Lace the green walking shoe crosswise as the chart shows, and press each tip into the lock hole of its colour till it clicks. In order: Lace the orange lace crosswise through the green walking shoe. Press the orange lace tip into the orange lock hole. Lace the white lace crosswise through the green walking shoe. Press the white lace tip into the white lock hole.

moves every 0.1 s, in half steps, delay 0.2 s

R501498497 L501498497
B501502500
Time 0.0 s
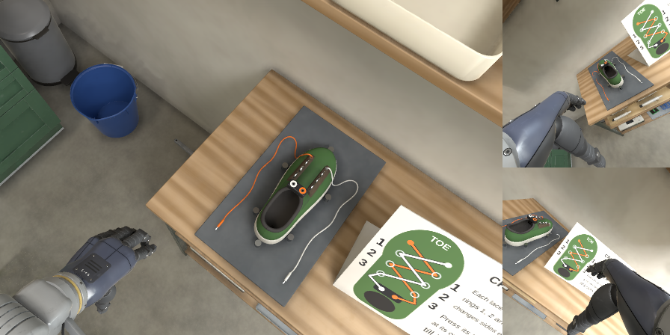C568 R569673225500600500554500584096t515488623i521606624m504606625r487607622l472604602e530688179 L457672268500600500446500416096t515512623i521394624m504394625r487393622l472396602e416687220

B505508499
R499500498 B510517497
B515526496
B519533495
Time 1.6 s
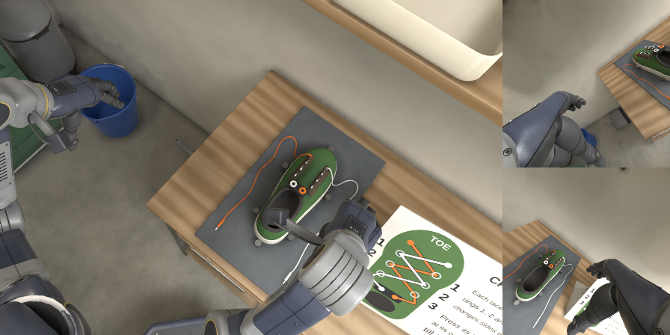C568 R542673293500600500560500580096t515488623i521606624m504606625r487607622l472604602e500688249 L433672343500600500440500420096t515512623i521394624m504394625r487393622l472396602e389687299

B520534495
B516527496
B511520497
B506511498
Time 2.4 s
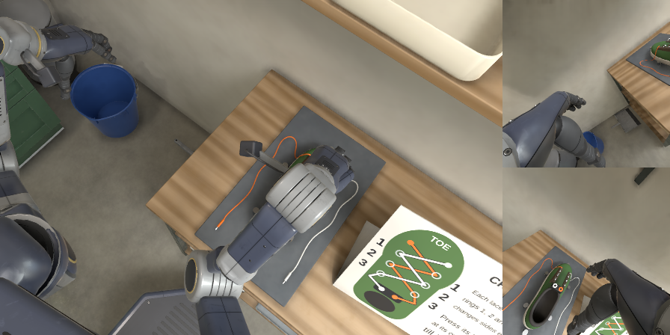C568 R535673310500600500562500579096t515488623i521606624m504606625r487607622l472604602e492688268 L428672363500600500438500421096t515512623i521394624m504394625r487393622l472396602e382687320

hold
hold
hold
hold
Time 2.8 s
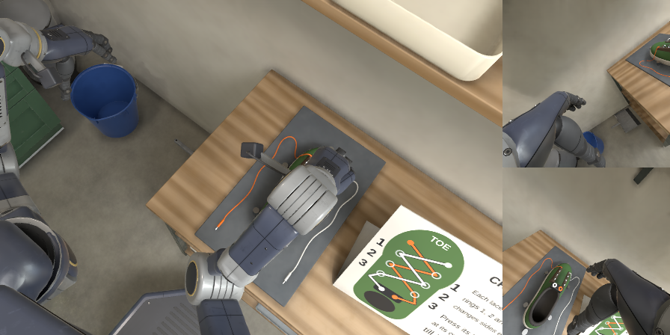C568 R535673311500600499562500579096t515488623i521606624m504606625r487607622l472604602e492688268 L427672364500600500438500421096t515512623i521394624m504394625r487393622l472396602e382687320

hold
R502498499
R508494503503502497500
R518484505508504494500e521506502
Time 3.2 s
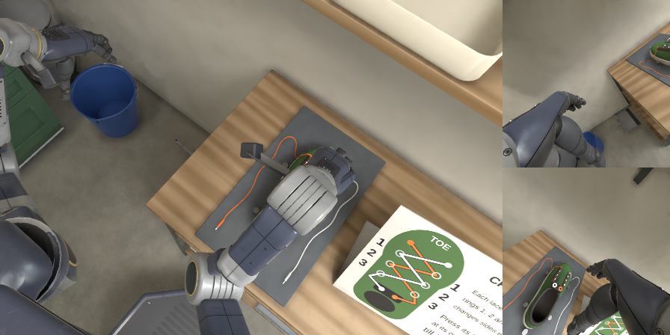C568 R535673310500600500562500579096t515488623i521606624m504606625r487607622l472604602e492688268 L428672363500600500438500421096t515512623i521394624m504394625r487393622l472396602e382687320

R528476509514506492500e537510503
R537470514518508487500e545512502
R542464516521508484500e553512500
R546458519525508482500e565514497
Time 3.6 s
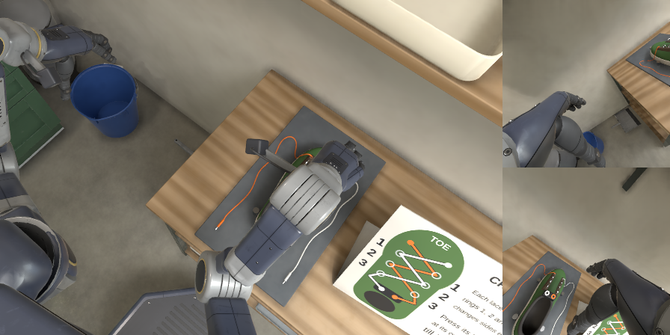C568 R540669313506600507564491576096t515488623i521606624m504606625r487607622l472604602e497689269 L428672363500600500438500421096t515512623i521394624m504394625r487393622l472396602e382687320

R546456523526508480500e574516493
R544458524526506480500e580518488
R541462523527504481500e586518481
R538470525527500481500e590520470
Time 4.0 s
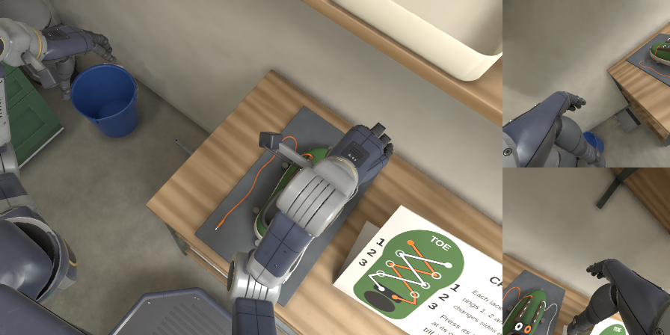C568 R551660319521595524566468568096t515488623i521606624m504606625r487607622l472604602e510692268 L428672363500600500438500421096t515512623i521394624m504394625r487393622l472396602e382687320

R531484525523496483500e590520462
R525500526519494489500e589520453
R520516524516492493500e587518445
R516534521513488499500e582518439
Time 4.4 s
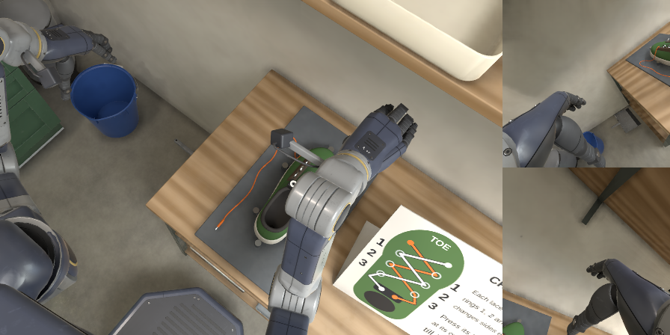C568 R559655326533586540560448561096t515488623i521606624m504606625r487607622l472604602e530696262 L428672363500600500438500421096t515512623i521394624m504394625r487393622l472396602e382687320

R513552518509488505500e575518433
R510568513505488511500e566516428
R509580505500488515500e557514426
R505588496498490521500e548512426
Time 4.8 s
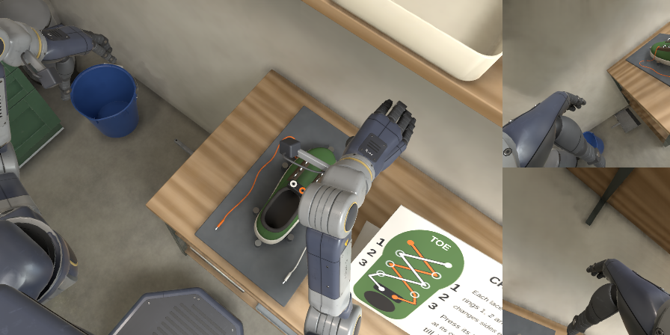C568 R562666332527583549555444562096t515488623i521606624m504606625r487607622l472604602e551700245 L428672363500600500438500421096t515512623i521394624m504394625r487393622l472396602e382687320

R502590490498492525500e540510429
R502588484496494526500e531510433
R500582480496496526500e524508441
R497574479496498526500e518506448
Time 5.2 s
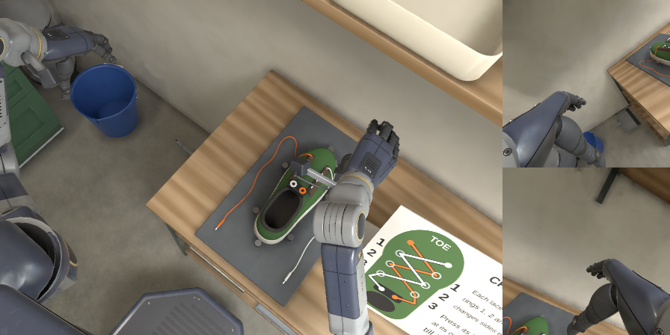C568 R562684332512586549559454566096t515488623i521606624m504606625r487607622l472604602e559702233 L428672363500600500438500421096t515512623i521394624m504394625r487393622l472396602e382687320

R497562479495500524500e513504457
R498550481496500521500e510502465
R497538484498500516500e506502473
R497522488498500510500e503500483
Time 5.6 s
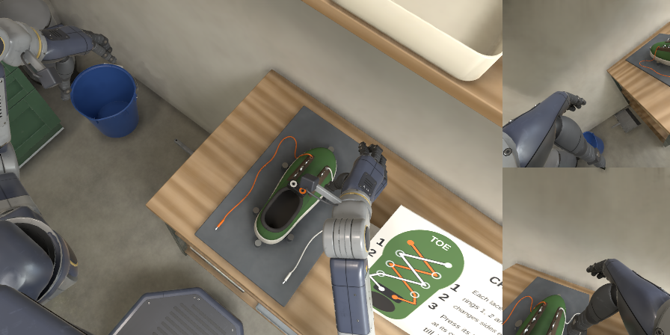C568 R561700327494588546566469568096t515488623i521606624m504606625r487607622l472604602e564704219 L428672363500600500438500421096t515512623i521394624m504394625r487393622l472396602e382687320

R499508494e502498495
hold
hold
hold
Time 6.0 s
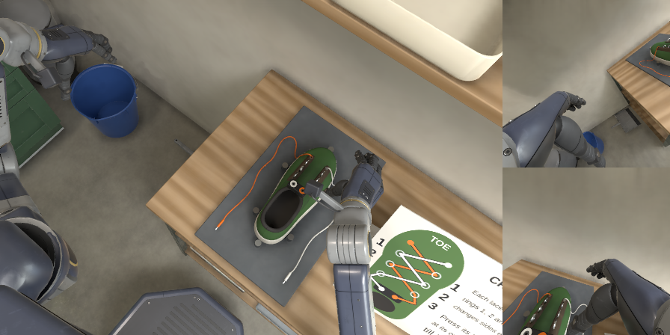C568 R560704326490588545568473568096t515488623i521606624m504606625r487607622l472604602e564704217 L428672363500600500438500421096t515512623i521394624m504394625r487393622l472396602e382687320

hold
hold
R499498494
hold
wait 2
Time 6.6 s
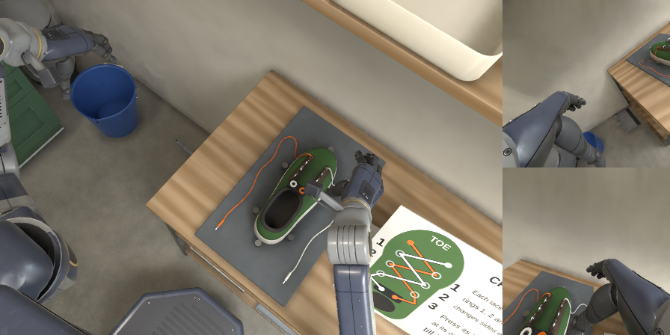C568 R560704326490589545568473568096t515488623i521606624m504606625r487607622l472604602e564705217 L428672363500600500438500421096t515512623i521394624m504394625r487393622l472396602e382687320

Rm500499500
Ri498500500m500485500r500492501l500499501
Ri496500500m500453485r500462496l502480507
Ri495500500m501445465r502437471l505448498
Rm502459453r502447450l507438471
Ri498500500m502483465r502475452l505460452
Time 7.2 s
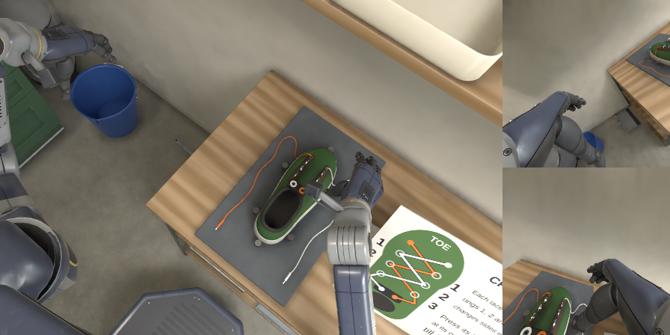C568 R560704326490589545568473568080t515488623i517606624m504560610r487565615l474579609e564705217 L428672363500600500438500421096t515512623i521394624m504394625r487393622l472396602e382687320

Rr501496474l502487464
Rl500500483
Rr500500498
Rm500500499r500500498l500501497 Lm500501500
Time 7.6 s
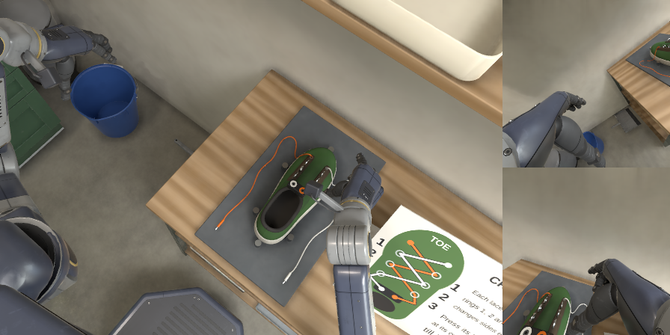C568 R560704326490589545568473568072t515488623i515605624m506543575r490540568l478538563e564705217 L428672363500600500438500421096t515512623i521394624m504394625r487393622l472396602e382687320

Li498500500m500515500r500508501l500501501
Li496500500m500547485r500538496l502520507
Li495500500m501555465r502563471l505552498
Rl501500500 Lm502541453r502553450l507562471
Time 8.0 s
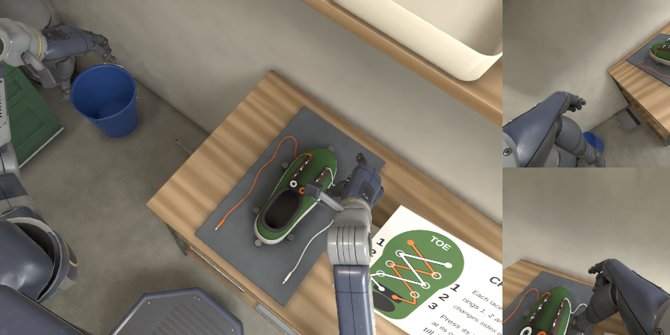C568 R560704326490589545568473568072t515488623i515606624m506544574r490540566l478539560e564705217 L428672363500600500438500421092t515512623i519394624m504415623r487408623l472401605e382687320

Li498500500m502517465r502525452l505540452
Lr501504474l502513464
Ll500500483
Lr500500498
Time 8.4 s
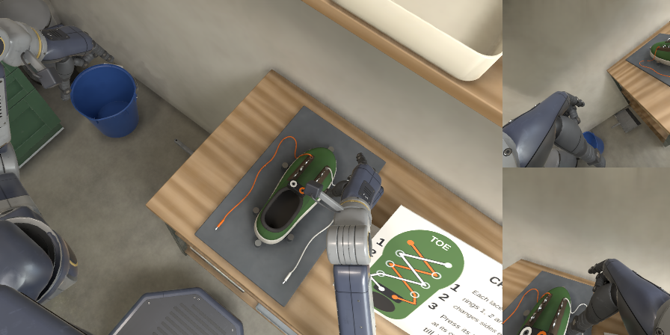C568 R560704326490589545568473568072t515488623i515606624m506544574r490540566l479539560e564705217 L428672363500600500438500421072t515512623i516395624m506456577r489460571l479462569e382687320

Rt500508502i500492502 L504502494500502500500t500492501i500508501m500500499r500500498l500499497
R501500497501500502500t500512501i500489501 L510508489498506501500t500488501i500511501e496502495
R502500499503500501500t500512501i500488501 L522516481497514499500t500487501i500512501e489502490
R504502498504502500500t500510498i500489494 L533524472497520499500t500489497i500513491e481502482
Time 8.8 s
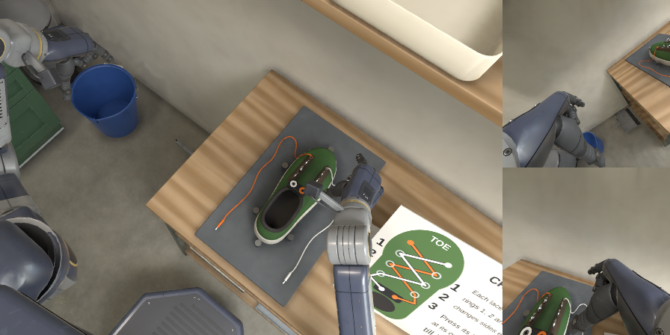C568 R560704326489588546568473568061t515495625i515598626m506544574r490540566l479539560e564705217 L429673362500600499437499423060t515505624i515403625m506457574r490460566l478461560e382688319

R504504498505502502500t500509493i500487487 L544534462495528498500t500489491i500514486l501500500e477502478
R504506498508500503500t500512486i500488483 L553542456493534499500t501487483i501512484e474498477
R506506499508500503500t501511484i501490488 L557546452493536499500i501510491e475492478
R506506499507502501500t501511489i501490495 L559546451493536499500t500489491i501510496e488498488
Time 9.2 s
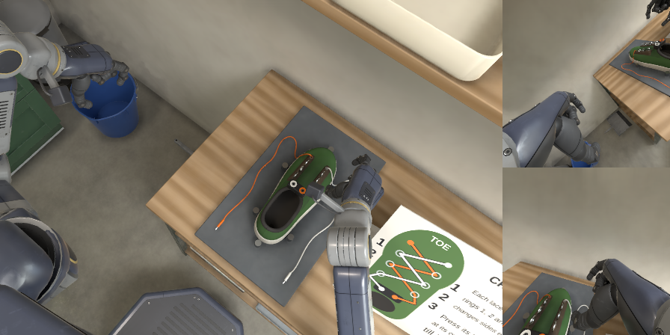C568 R561705326489586549569471567037t516510618i516580613m506544574r490540566l479539560e562707215 L438681355500600495422497437035t516489616i516421612m506457574r490460566l479461560e377688315

R506506499507502501500t501512495i501490499 L559548451492536497500t501490497i501509499e507516497
R504506500507500501500i502488500 L561548451490538498500t501490499i501512500
R504506500507500501500t501510499i501495500 L559546451490536498500t501491499i501505500
R506508499508502503500i501495500 L559546451493536499500i501505500
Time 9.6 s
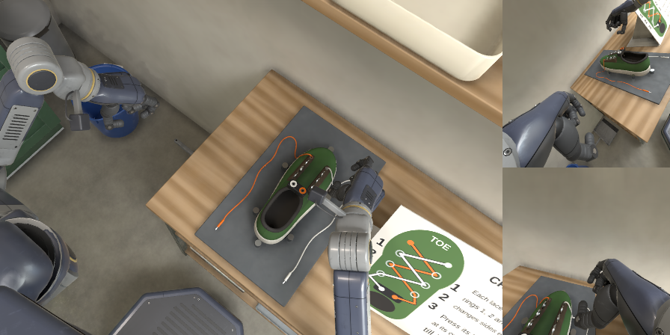C568 R562706327488584553569469565019t517522607i517569608m506544574r490540566l479539560e561709213 L449690346499600490409495458019t517478607i517431608m506457574r490460566l479461560e376688313

R505506498508502503500i500496500 L559548451493536499500t500495500
R504506498507500501500t500499500i500497499 L560548453493536499500t499504500i500504499
R503506501507500501500t500503498i501491496m500500498r500501498l500500498 L560546453492536497500t500497497i501510495m500500498r500500498l500500498e536520512
R504508500507502501500t500502500i500499500m500500501r500501500l500500499 L559548451492536497500t501498500i500501500m500499500r500500501l500500499
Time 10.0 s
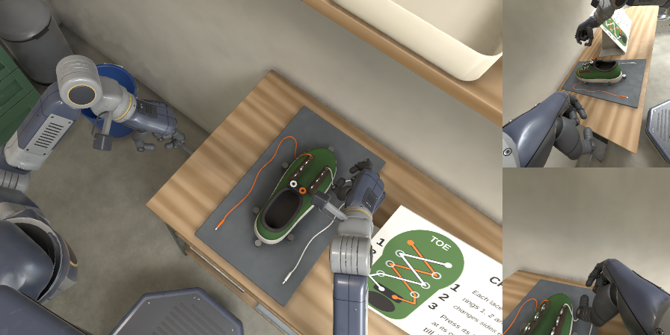C568 R563708327487580558570466562008t518530606i518562608m506543574r490540566l479539560e558712211 L464702335495599484401493489008t517470606i518438608m506457574r490460566l479461560e386697316

R504508500507502501500t500502500i500499501m500500501l500500501 L557552452493536499500i500497501m500500501r500500501l500500501
R501512502505500502500t501507497i501495498m500500499r500500499l500500499 L556558455493536499500t501499500i500499501m500500501r500500501l500500501
R498516501t500501501i500502501m500501500r500499501l500500501 L554566458493536499500t500500501i500498501
R496520502503500501500 L550574460493536499500t499500500
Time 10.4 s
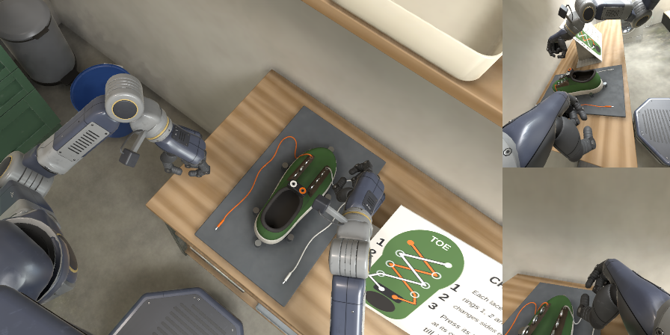C568 R564709328487578562571464560004t518532606i518559607m506543574r490541566l479539559e556714209 L476712326491598480401494514005t518468606i518439607m506456574r490460566l479461560e392700318

R495524504i499505502m500500501r500500501 L546580462492536497500e540520502
R494526505t500499500 L544582462492536497500
R493526503 L542578466495534498500
R493522503 L539570469495530498500
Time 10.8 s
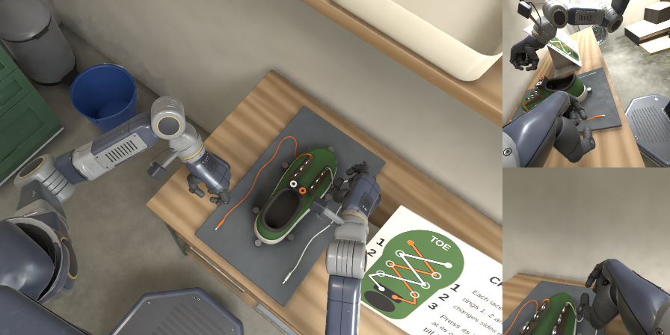C568 R563714329486577563571464560004t518533607i518561608m506544574r490540566l478539560e553717209 L487729317486596477409497541005t517468606i518439608m506457574r490460566l478461560e402705318

R495516502 L529554476497522497500e540516495
R496512500 L519536483497514499500
R497506499 L510520489499508498500
hold
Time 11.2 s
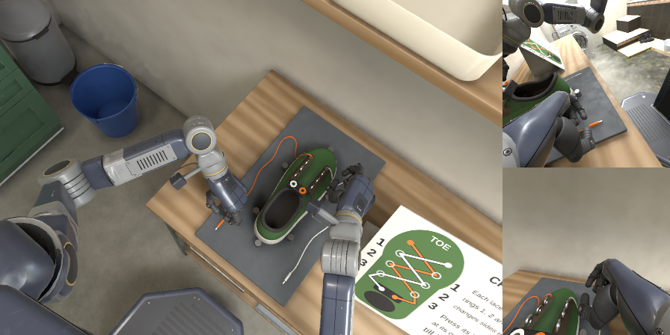C568 R562719330486577563571464560004t518533606i518561608m506544574r490540566l478539560e550718208 L494743311482596477419500559005t517468606i518439608m506457574r490460566l478461560e412709318

L499500498500500500500
hold
hold
hold
hold
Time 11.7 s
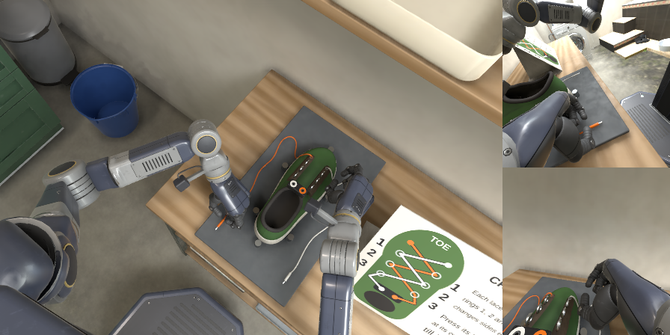C568 R562720330486577563571464560004t518533606i518561608m506544574r490540566l478539560e549719208 L495745311482596477421500561005t517468606i518439608m506457574r490460566l478461560e414710318

L497498497
hold
L499498498
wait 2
L499508498
L498516496
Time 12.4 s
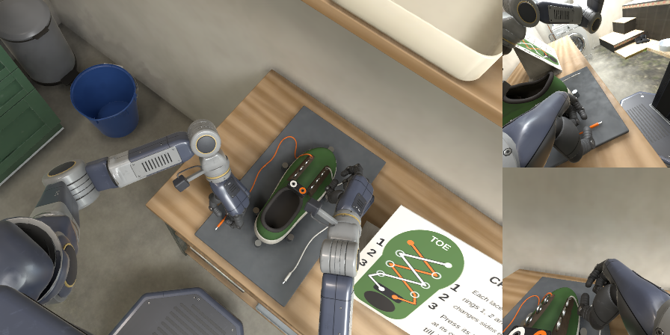C568 R562720330486577563571464560004t518533606i518561608m506544574r490540566l478539560e549719208 L495745310482596477421500561005t517468606i518439608m506457574r490460566l478461560e414710318

L500520496
L501520497t500496500i500504500
L499516498502500499500t500495500i500505500
L499510498i500505500
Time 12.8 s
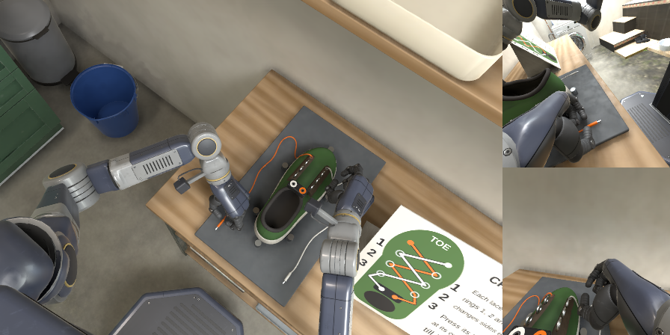C568 R562720330486577563571464560004t518533606i518561608m506544574r490540566l478539560e549719208 L495749310482595476421500561005t517468606i518439608m506457574r490460566l478461560e414711317

Li500505500
L499500498i501505500
Lt500499500i501505499
Lt500498500
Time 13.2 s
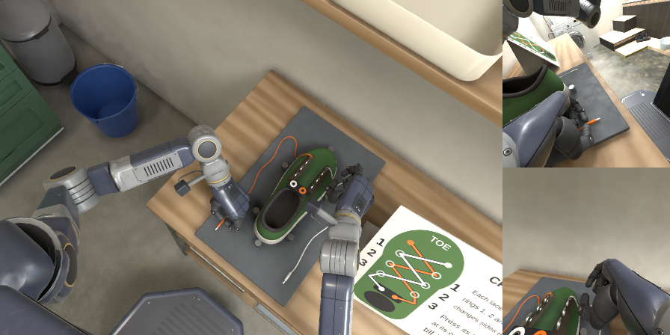C568 R562720330486577563571464560004t518533606i518561608m506544574r490540566l478539560e549719208 L495751310482596477421500561000t517463606i519445608m506457574r490460566l478461560e414712316

Lt500501500i500501499
L499494498t500499498i500503498m500500499r500500498l501500499
L499486498t501497497i501505497m500500497r500500497l501500497
L503476503501496502500i501504498r500500497
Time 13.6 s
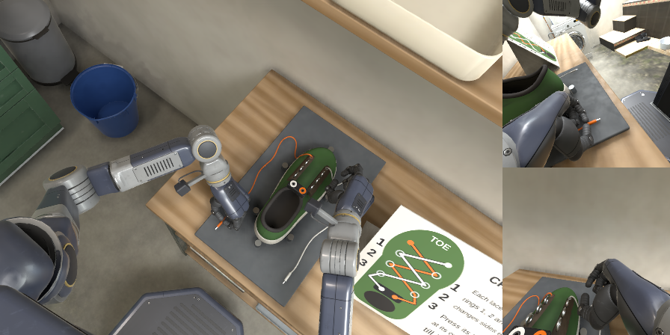C568 R562720330486577563571464560004t518533606i518561608m506544574r490540566l478539560e549719208 L495751310482596477421500561000t517463606i519447608m506457574r490460566l478461560e414712316

L508466507502492504500t501495498i501504498m500500497r500500497l501500497
L516456515502486505500m500500497r500500497
L525448522503478507500m500500497r500500497l500500498
L531444525506472508500m500500497r500500497l500500498
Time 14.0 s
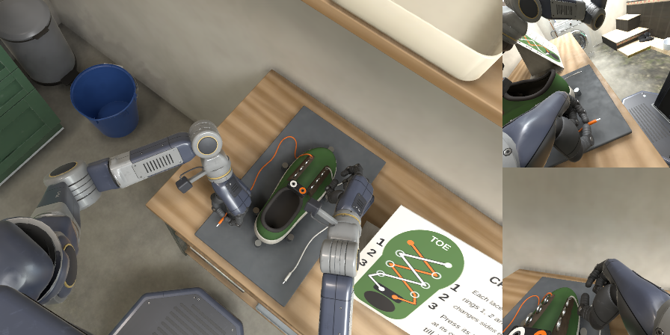C568 R562720330486577563571464560004t518533606i518561608m506544574r490540566l478539560e549719208 L497745312481596477418498557000t518463606i520448608m506457570r490460562l479461556e414710318

L534442531508468512500t500496498m500500497l500500498e524462538
L535440533506466513500t500498499i500502499m500500497r500499498l500499498e527456540
L536440532505464511500m500499499r500498499l500499499e529456535
L537442534508464512500m500499501r500498500l500499501
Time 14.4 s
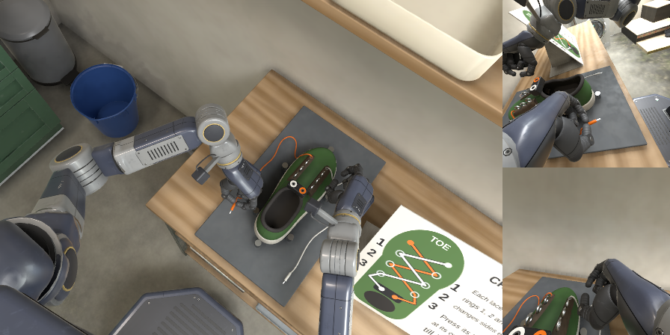C568 R562720330486577563571464560004t518533606i518561608m506544574r490540566l478539560e549719208 L504731319479595476407488535000t518463606i519448608m507456566r490460559l479460553e420701327

L538444536508466512500m500500502r500499501
L541454538507468510500
L548466544508468507500
L554482552510468507500
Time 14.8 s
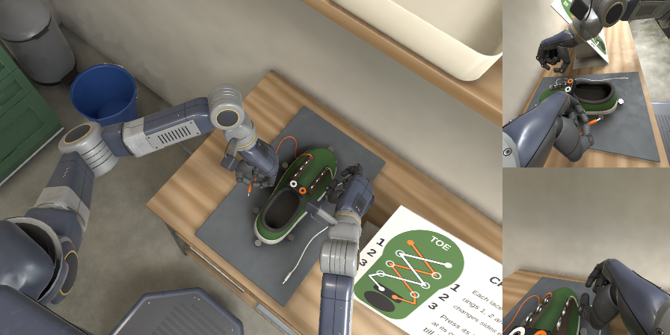C568 R562720330486577563571464560004t518533606i518561608m506544574r490540566l478539560e549719208 L513719327477594475403478509000t517463606i519448608m507456567r490458559l478459554e428691333

L562494560511468504500e551462512
L566506564512470503500e553464507
L568512568514470502500t500497499i500503499e561468499
L569514570514470502500i501503498m500500499l500500499e567468494
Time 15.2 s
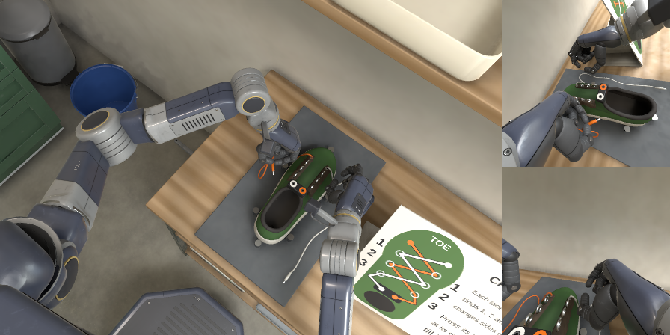C568 R562720330486577563571464560004t518533606i518561608m506544574r490540566l478539560e549719208 L525717339478595476404474486000t517463606i519448608m507456567r490458559l478459554e436685336

L569516565512470501500t501496498i501504498m500499498r499499499e569468488
R497504499 L564516550511472504500t501495497i501504497r499499498l500499498
R496510500 L555516530508474507500m500499498r500499497
R494520501e497502499 L544518500500476511500i501505497m500500498l500499498
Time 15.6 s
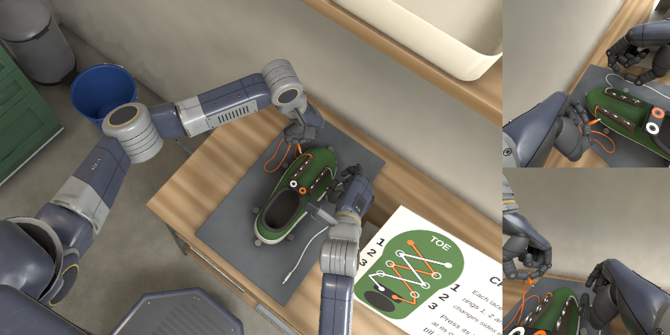C568 R562720331486577563571464560004t518533606i518561608m506544574r490540566l478539560e549719208 L542721355480596479412473461000t518463606i519448608m507455565r490458559l478459553e455676334

R493526503 L533520476497478512500m500500498
R492528506 L520522458495484513500t500496498i500504498
R492528506499500498500 L511522451492488512500t500497499i500503499m500500501r500500501l501501501
R493524503 L501520458m500500503r500501502l501501502
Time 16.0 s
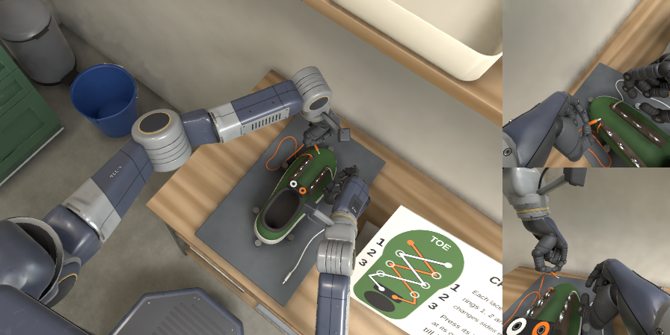C568 R561726332486577563571464560004t518533606i518561608m506544574r490540566l478539560e547720208 L550725351475593473422464448000t518463606i520448608m507455563r490457556l478458551e468672327

R493518503 L498516470497498503500m500501503r500501503l501501503
R495510502 L496510482m500501503
R496506500 L498506486
hold
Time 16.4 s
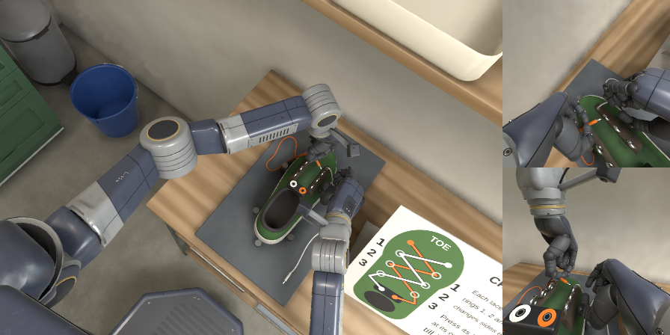C568 R560730333487577562571464560004t518533606i518561608m506544574r490540566l478539560e545721208 L551728344473591470425460447000t517463606i520448609m507456566r490458559l479459554e469675326

R499500498 L497500497
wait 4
R497498499
hold
hold
R497498499
hold
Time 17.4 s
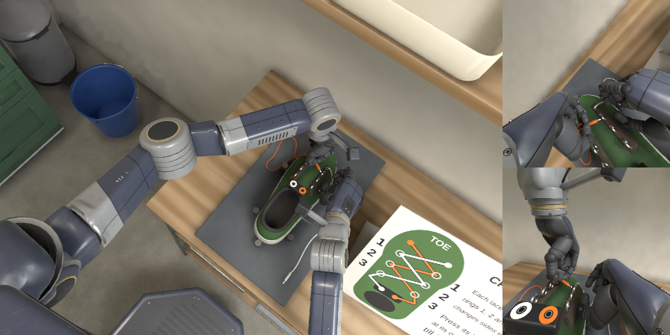C568 R560730333487577562571464560004t518533606i518561608m506544574r490540566l478539560e545722208 L551729343473591470425460447000t517463606i520448609m507456567r490458560l479459554e469675326

hold
R498500501495500504500 L497498499502496499500
R499500503490498511500 L497500499503492501500
R500498504484494518500 L497500497505490502500
R498498505479492521500e556458527 L498500495505486502500
R496500506477492521500 L497500493505480502500
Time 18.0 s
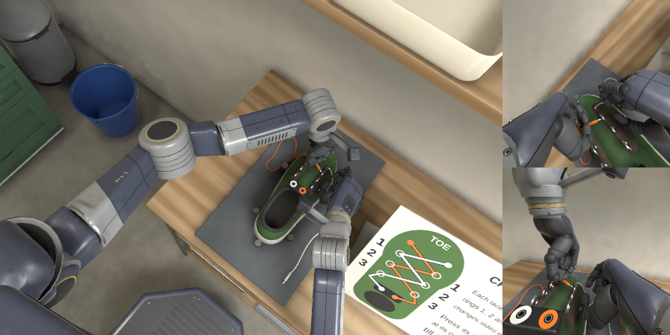C568 R560731333483579559572469562004t518533606i518561608m506544574r490540566l478539560e547720210 L551729344473591470427460444000t517463606i520448609m507456567r490458560l479459554e468675326

R495500509478494523500 L496500491503476503500
R495500509479494522500 L497500488503476503500
R494500507482494519500e529462531 L499500487503478501500
R495500504484494514500 L501500487501486502500
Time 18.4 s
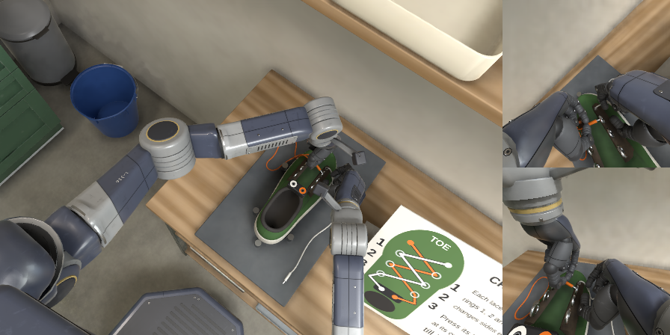C568 R559731334467583545572492569004t518533606i518561608m506544574r490540566l478539560e557711216 L551729342476592469436461433000t517463606i520448609m507456567r490458560l479459554e468676326

R495500502489496509500 L503502488
R496502502491498509500 L506502489
R496502500491498509500t500504500i500496500 L507502490
R494500501494498507500t500505500i501495500 L506500493500498500500
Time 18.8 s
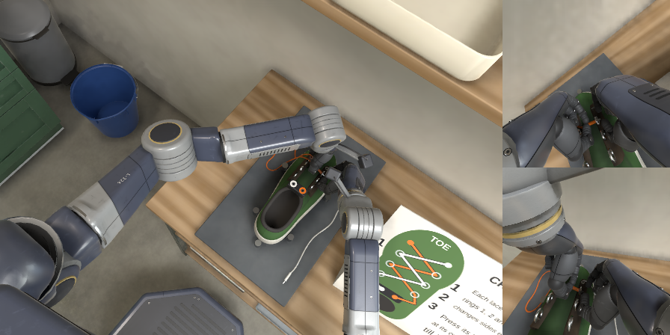C568 R557732335455583533569510572004t518533606i518561608m506544574r490540566l478539560e562705222 L552730340478592468445461426000t517463606i520448609m507456567r490458560l479459554e470676325

R496500502496498506500i501495500 L504500494
Ri501495500
Rt500496500i500495500
Ri500495499
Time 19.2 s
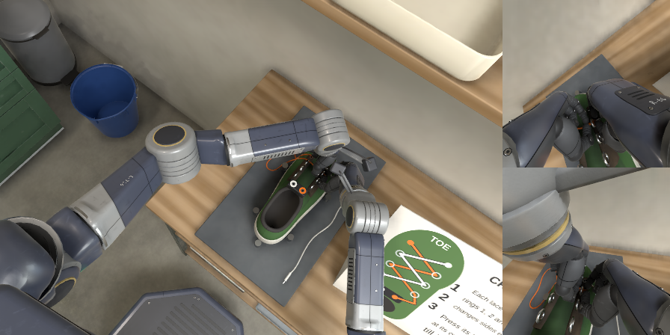C568 R557732335450582528567517572000t517537606i519556608m506543574r490540566l478539560e563703224 L553730338478592468445461426000t517463606i519448609m507456567r490458560l479459554e471676324

Ri500495499
Ri500498499
Rt500502500i500498499r500500499l500500499
R495500498m500500497r500500497l501500497
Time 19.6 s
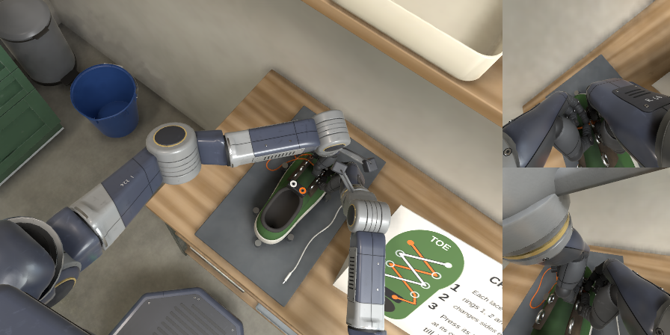C568 R557732335450582528567517572000t517534606i519551608m506543574r490540566l478539560e563703224 L553730338478592468445461426000t517463606i519448609m507456567r490458560l479459554e471676324

L495498498
Rt501502500m500500497r500500497l501500497
Rt501503499i501497498m500500497r500500497
Rr500501498l500501498
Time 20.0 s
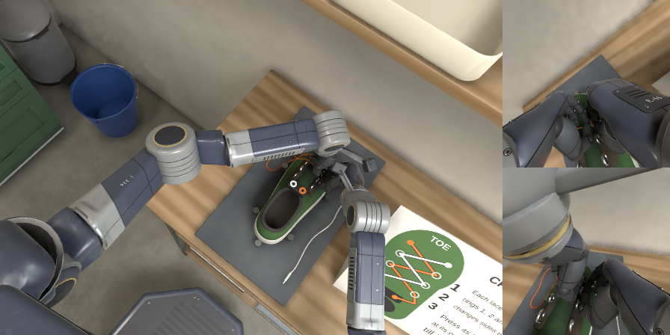C568 R557732335450582528567517572000t517535606i519551608m507544571r490540563l479539557e563703224 L553730338478592468445461426000t517463606i519448609m507456567r490458560l479459554e471676324

hold
Ri500496498m500500498r500501498l500501499 Lt501499499i500501499
Rt500504499m500500498l500501498 Lt500499500i500501500
Rt501504498m500500497r500501498 L497498499t500502500i500498500
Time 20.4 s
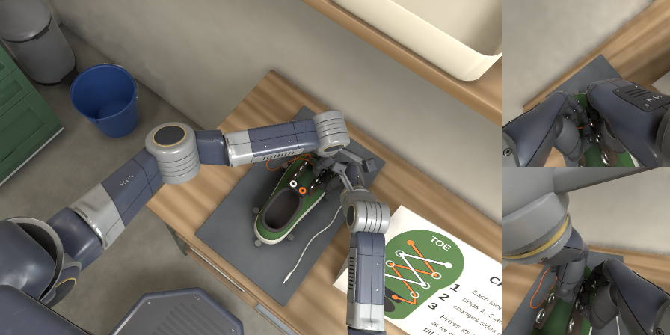C568 R557732335450582528567517572000t517535606i520551608m507544569r490541561l479540555e563703224 L553730338478592468445461426000t517463606i519448609m507456567r490458560l479459554e471676324

Rt501505498i501495497m500500497r500501498l500501498 Lt500503500i500497500
Rr500501498l500501498 Lt500505500i500496500
Rm500501498r499501498 Lt500505501i499492500m500500502r500501502l500501501
Rm500501498r499501498 Lt500501500m500500504r500500502l500501503
